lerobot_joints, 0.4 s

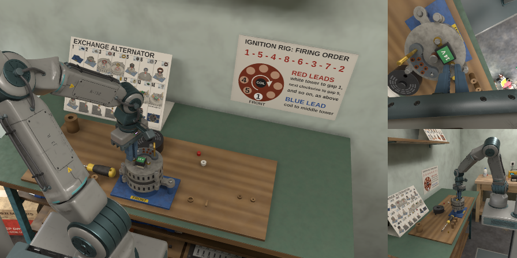R joints -79 35 -84 134 46 52 77, 392 61 182, 0 0 -100, -92 39 0, 8. Torso joints 589. Base. Camera -416 -314 1087, 73 17 -67, 26 -96 4
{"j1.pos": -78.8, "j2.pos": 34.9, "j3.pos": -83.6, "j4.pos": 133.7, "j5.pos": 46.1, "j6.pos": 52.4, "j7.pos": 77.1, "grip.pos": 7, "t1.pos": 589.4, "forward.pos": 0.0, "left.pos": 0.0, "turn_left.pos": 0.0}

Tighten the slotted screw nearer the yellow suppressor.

{"j1.pos": -77.2, "j2.pos": 25.6, "j3.pos": -77.3, "j4.pos": 134.5, "j5.pos": 36.3, "j6.pos": 45.7, "j7.pos": 47.9, "grip.pos": 21, "t1.pos": 589.1, "forward.pos": 0.0, "left.pos": 0.1, "turn_left.pos": 0.0}
